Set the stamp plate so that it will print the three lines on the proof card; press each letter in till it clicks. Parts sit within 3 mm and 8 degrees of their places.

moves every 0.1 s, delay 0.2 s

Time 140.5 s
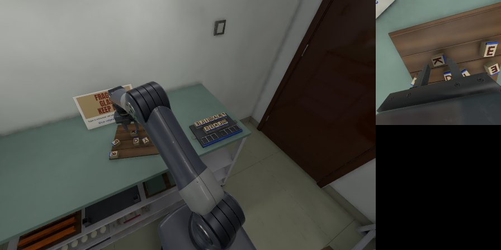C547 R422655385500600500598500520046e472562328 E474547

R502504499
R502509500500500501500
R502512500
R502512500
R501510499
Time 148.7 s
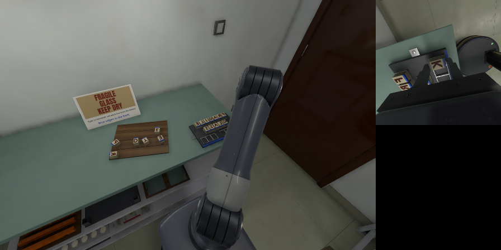C547 R570658396501600500544500410046e544553332 E474547

R459485492500499500500
R452490490
R448494489
R446495489
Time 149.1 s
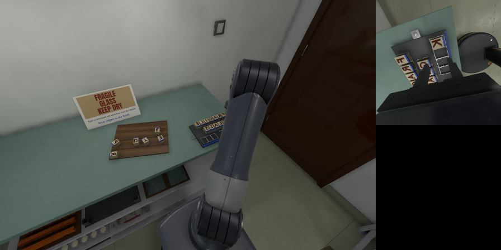C547 R560651394501600500545500411046e537547327 E474547

R447496489500499501500
R448497489
R448498489500499501500
R447499490
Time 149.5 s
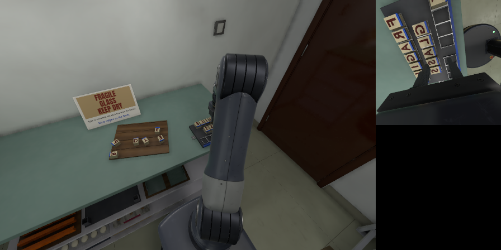C547 R534649389501600500546500411046e527541322 E474547

R446499490500499501500
R448500489
R448500489500499500500
R447500489
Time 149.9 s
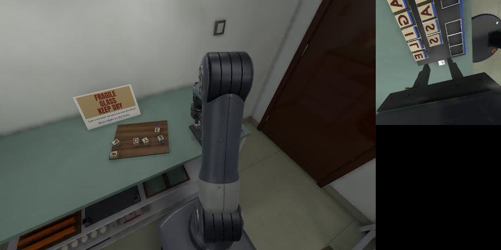C547 R511648385500600500547500412046e517539318 E474547

R447501489500499501500
R448502489
R448503489500499501500
R449504489
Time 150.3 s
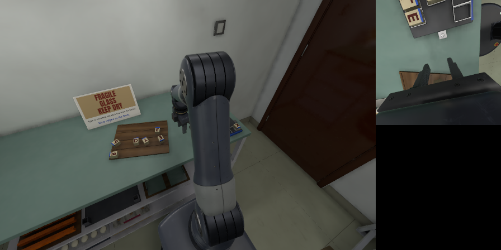C547 R488649380501600500548500412046e508538317 E474547

R453506491
R461509492500499501500
R473511494
R486511497
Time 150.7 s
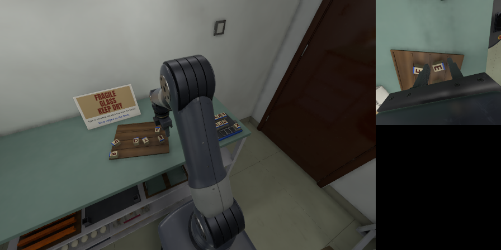C547 R467651376501600500549500413046e498540317 E474547

R495507499
hold
hold
hold
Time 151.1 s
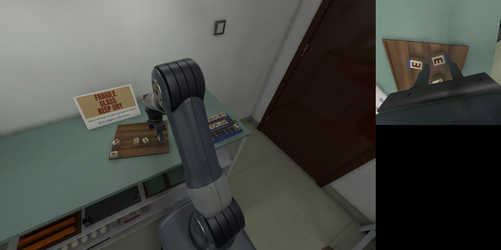C547 R461655375500600500549500413046e494543319 E474547

hold
R502499499
hold
R502500500
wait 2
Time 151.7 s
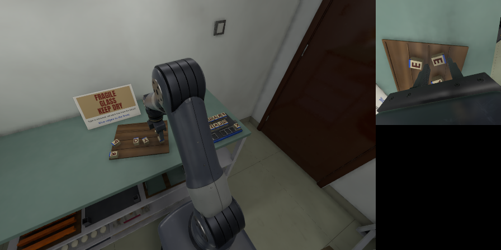C547 R461655375500600500549500413046e494543318 E474547

hold
R501504498
R502509497
R502513498
R501513499
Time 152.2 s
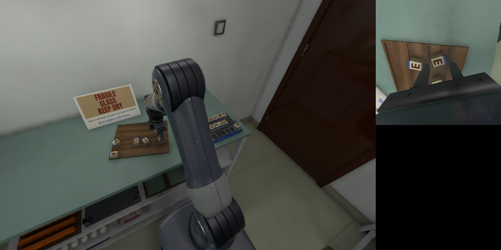C547 R462656375500600500549500413046e494543319 E474547

R501510500
R501506500
hold
hold
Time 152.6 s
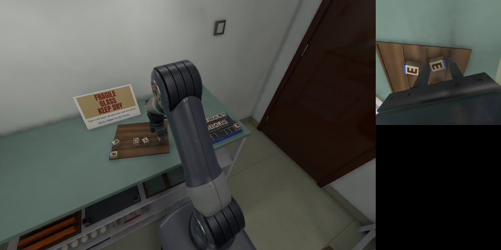C547 R462661374500600500549500413046e493545321 E474547

R501499499500500500478
hold
hold
hold
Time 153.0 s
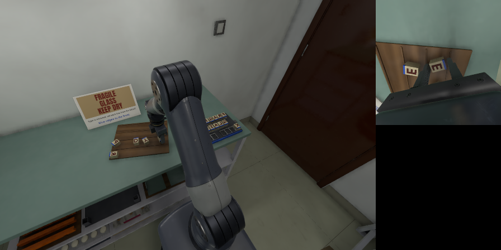C547 R462662374500600500549500413040e492545321 E474547

hold
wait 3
R501489499
R502479499
R505473500
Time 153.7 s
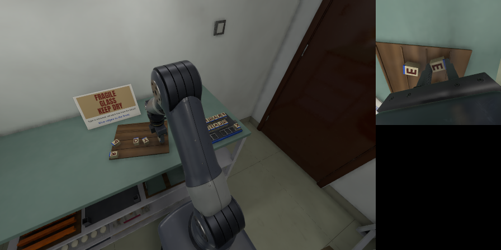C547 R462661374500600500549500413034e492545321 E474547

R512474502
R526478505
R541484507500501500500
R550490508
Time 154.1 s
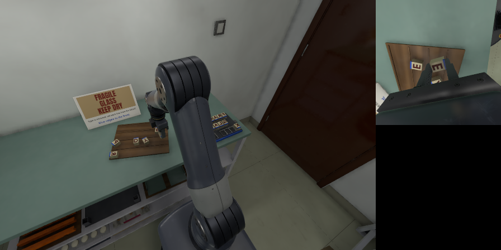C547 R466651375500600500549500413034e496541317 E474547

R553493509
R553495510500501499500
R554497509
R553498509500501500500
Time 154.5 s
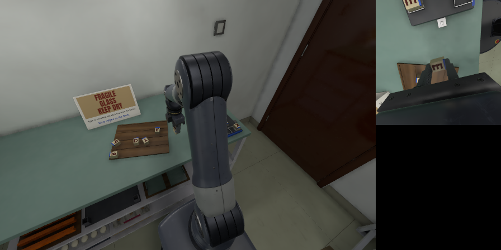C547 R486647379499600500548501412034e506538315 E474547

R552498509500501500500
R553498510
R552499509500501499500
R553500509
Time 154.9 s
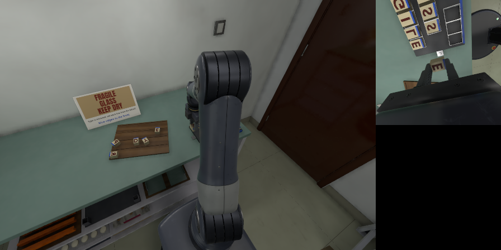C547 R506646382499600500547500412034e515537316 E474547

R552500509500501499500
R552500509
R553501509501501500500
R552503509
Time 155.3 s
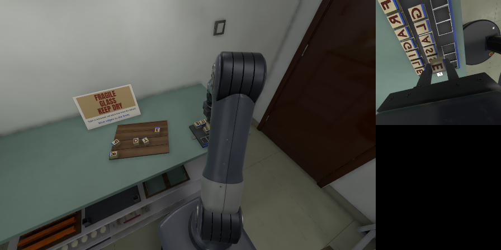C547 R532646387500600500546500411034e524539318 E474547

R551505509500501499500
R546507508
R538509506500501499500
R526511504
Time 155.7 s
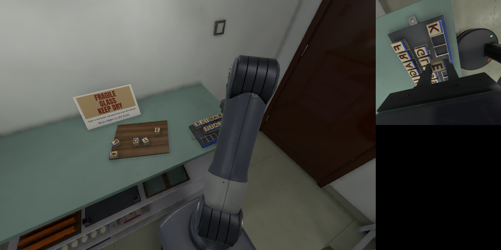C547 R552647391499600500545500411034e533543323 E474547

R514511502
R505507501
hold
R499499499
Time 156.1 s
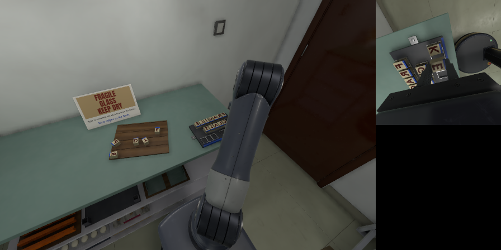C547 R564652393500600500544500410034e540547327 E474547

hold
hold
hold
R499500499
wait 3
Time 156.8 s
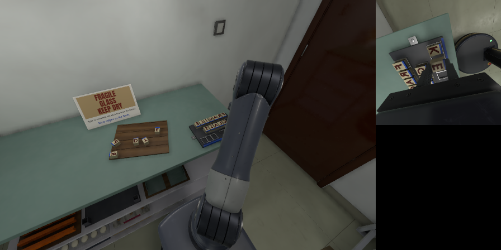C547 R564652393500600500544500410034e540547327 E474547

R499503499
R499506500
R499510500
R500511499
R500510499
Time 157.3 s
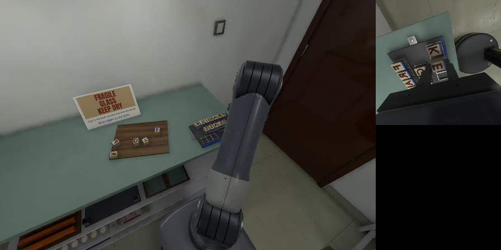C547 R564654393500600500544500410034e540548328 E474547

R500509499
R500510499
R500512499
R499513499500500501500
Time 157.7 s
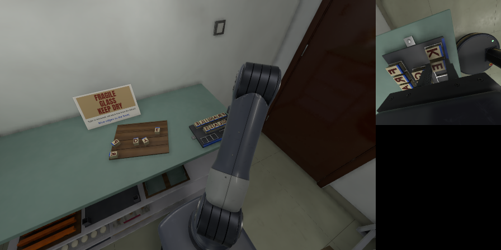C547 R564659393500600500544500410034e541550330 E474547

R499516498
R499517498
R499517498500500500500
hold
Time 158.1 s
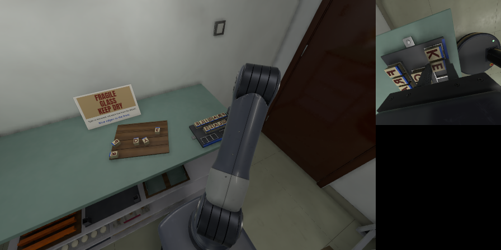C547 R564660394500600500544500410034e541551332 E474547

hold
R499509498
R499502498
R499500498
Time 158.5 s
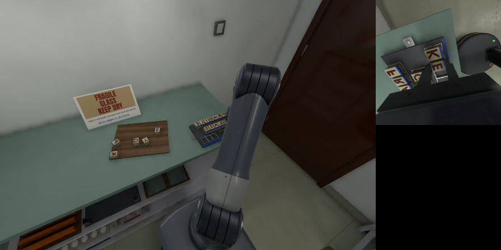C547 R564660394500600500544500410034e541551331 E474547

R499500498500500500512
hold
R499499499
hold
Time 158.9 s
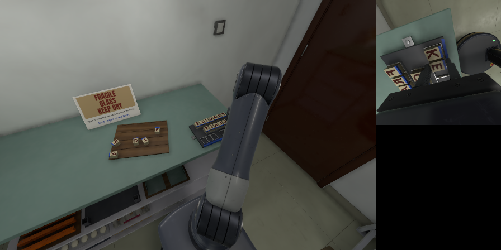C547 R564660393500600500544501410044e541550330 E474547

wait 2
R500490499
R497481499
R486478499500501500500
R474481499500503500500
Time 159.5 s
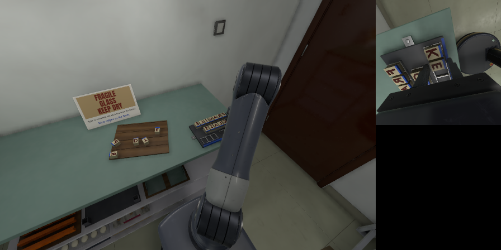C547 R564659392500600500544500410046e541549329 E474547

R461486499500504500500
R451490499500505500500
R448494498500506500500
R448496498500506501500
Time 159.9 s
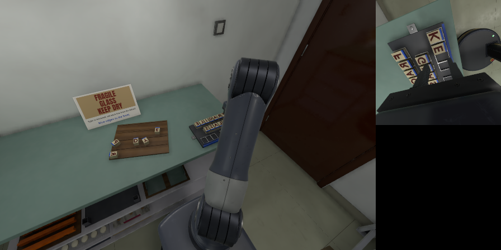C547 R553651392500600500541500409046e534545325 E474547

R447497498500506501500
R448497498500506500500
R447498498500507500500
R447498498500507501500
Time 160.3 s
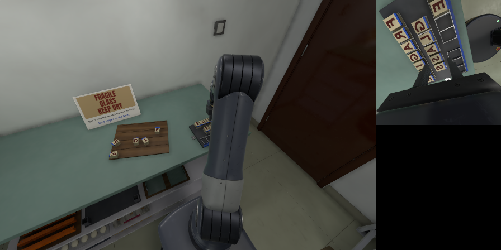C547 R533649392500600500533500406046e524542323 E474547

R447499498500507501500
R448499498500507501500
R447500498500507501500
R448501498500507500500
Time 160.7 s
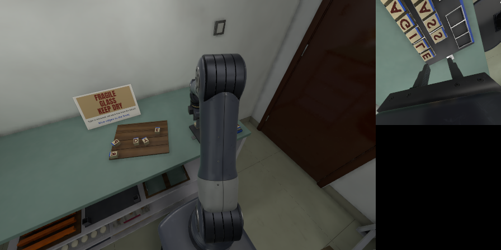C547 R510648391500600500524500403046e515541323 E474547

R448502498500507500500
R447502498500506501500
R448502498500506501500
R449504498500506501500
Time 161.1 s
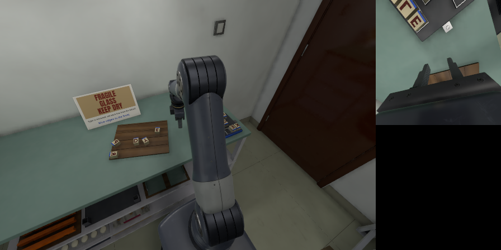C547 R487648391501600500513500401046e504543324 E474547

R454507498500504501500
R461509498500503500500
R474511498500503500500
R487511499
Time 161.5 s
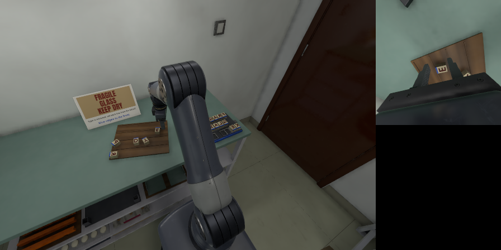C547 R463651390500600500504500400046e494548326 E474547

R496506500
hold
R501499499
hold
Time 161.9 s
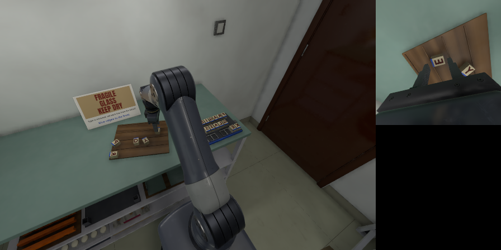C547 R455655390500600500501500400046e490551328 E474547

hold
hold
hold
R502499500
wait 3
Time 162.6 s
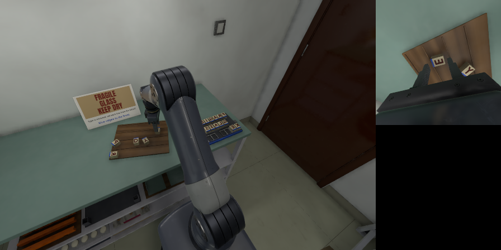C547 R455655390500600500501500400046e490551328 E474547

R500505499
R500510500
R500513500
R501512500
R501510499
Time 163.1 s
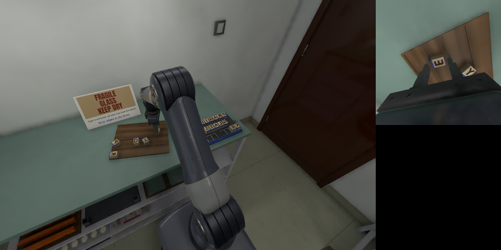C547 R455656390500600500501500400046e489552329 E474547

R501506499
R501503499
hold
hold
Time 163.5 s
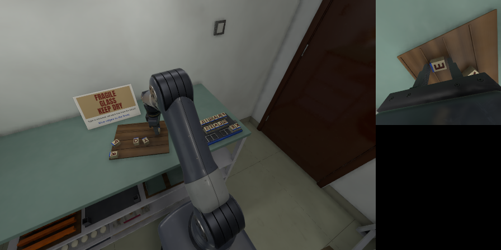C547 R455662390500600500501500400046e488554330 E474547

R500499499500500501478
hold
hold
hold
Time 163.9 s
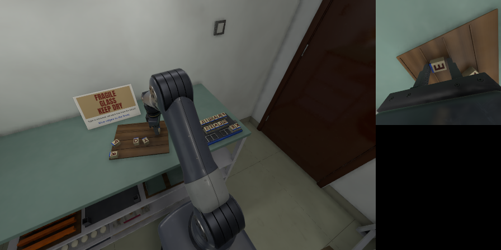C547 R455662390500600500501500400040e488554330 E474547

hold
hold
R501488499
R503478499500501500500
R513475499500508500500
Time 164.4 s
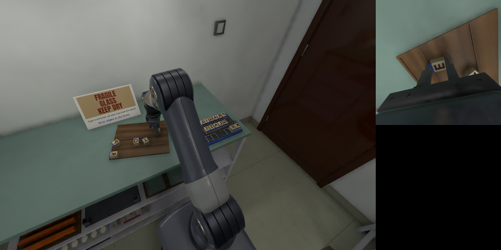C547 R455662390499600500501500400034e488554330 E474547

R525478500500516500500
R541482499500526500500
R552486500500534500500
R555491499500537500500
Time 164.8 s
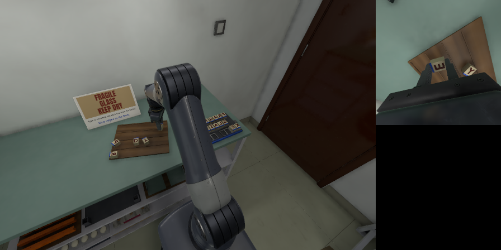C547 R460653390499600500489500401034e493549327 E474547

R553494499500538500500
R550495499500538500500
R548495500500538500500
R546496499500538500500
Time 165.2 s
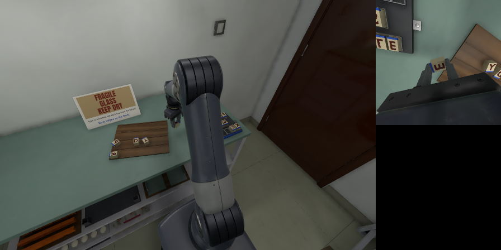C547 R482649390499600501440500420034e504543323 E474547

R545498499500538500500
R544498499500539500500
R544498499499538500500
R545498499499538500500
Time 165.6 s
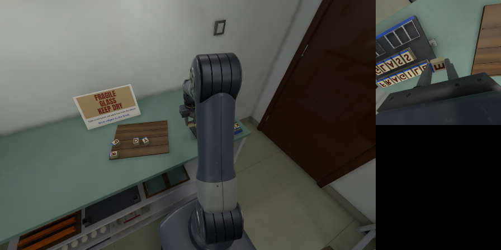C547 R502647390499600501406500466034e513540321 E474547

R546498500500538499500
R548499499500539499500
R549500499500539500500
R551502499500538500500
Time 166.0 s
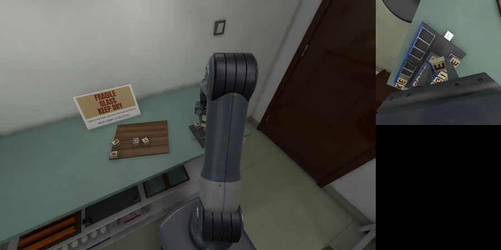C547 R524647389500600501405500530034e521540320 E474547

R552503499500536500500
R549506499500532500500
R543508499500526499500
R528511499500517499500
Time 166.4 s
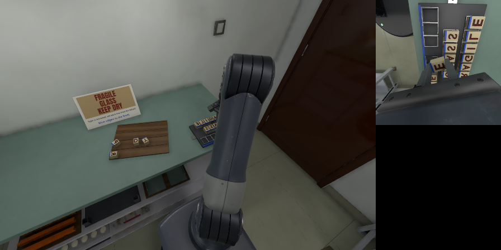C547 R544648389500600500431500572034e530541321 E474547

R516511500500511499500
R506507500
R501502499500501500500
hold
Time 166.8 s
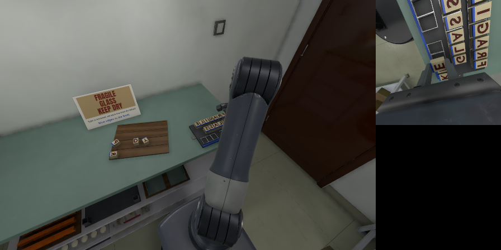C547 R557653389500600500456500590034e536544324 E474547

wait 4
R499500500
hold
R499499499
hold
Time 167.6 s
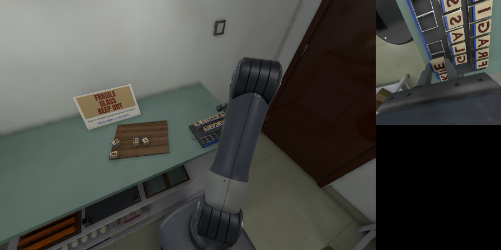C547 R557653389500600500456500590034e536545325 E474547

hold
R499503500
R498507500501500500500
R499511500
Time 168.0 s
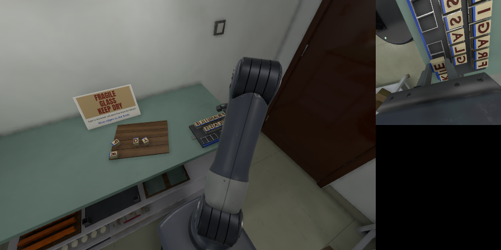C547 R557653389500600500456500590034e536544325 E474547

R500512499
R500511499
R500510499
R500510499
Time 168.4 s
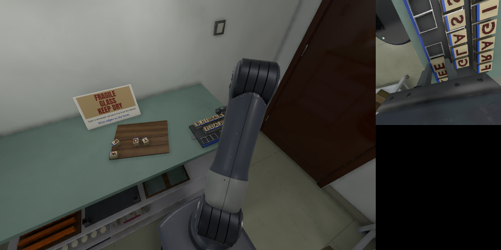C547 R557657389500600501456500590034e537546326 E474547

R500511499
R499513499
R500517498
R500518498
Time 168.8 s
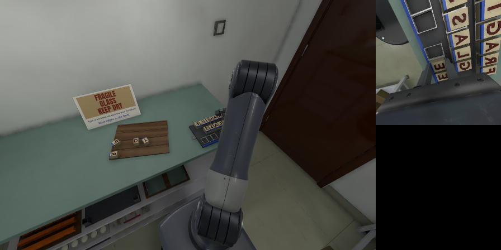C547 R557661390501600500456500590034e537548329 E474547

hold
hold
R500509498
R500502498
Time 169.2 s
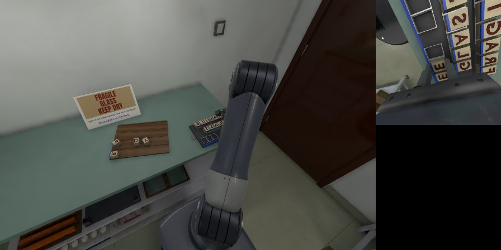C547 R557661390500600501456500590034e538548329 E474547

R500500498
R500500498500501500512
hold
hold
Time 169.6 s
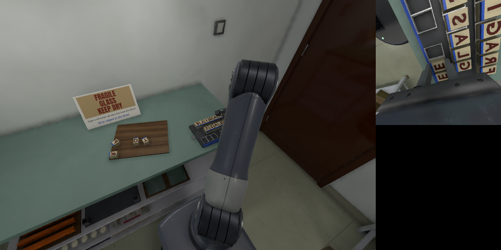C547 R557660389500600500456500590034e537547328 E474547

hold
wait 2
R499490499
R497481499500499500500
R486479497500496500500
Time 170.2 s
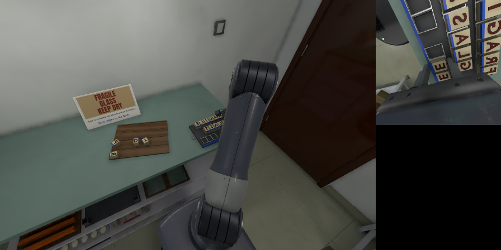C547 R557661389500600500457500590046e537547328 E474547

R471482495500491500500
R454487494500486500500
R443490492500483500500
R438493491500480500500
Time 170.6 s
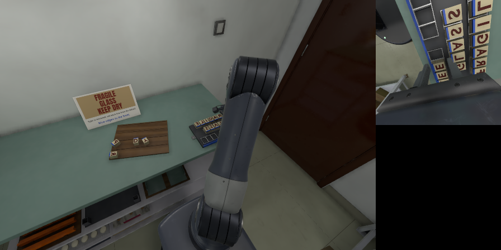C547 R550653388501600500451500587046e533543323 E474547

R437495491500478501500
R438496491500477501500
R437497491500475500500
R437497491500474500500
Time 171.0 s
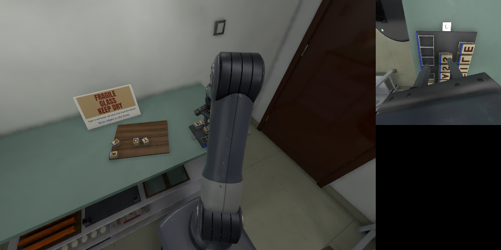C547 R525650385501600501428500570046e522539319 E474547

R438498491500474501500
R437499490500473501500
R438499491499473501500
R438499491499472500500
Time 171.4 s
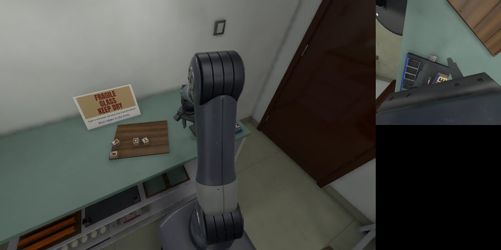C547 R497649381501600501407500537046e511538316 E474547

R438499491500472500500
R437500491500472501500
R437500491500473501500
R438501491500474501500
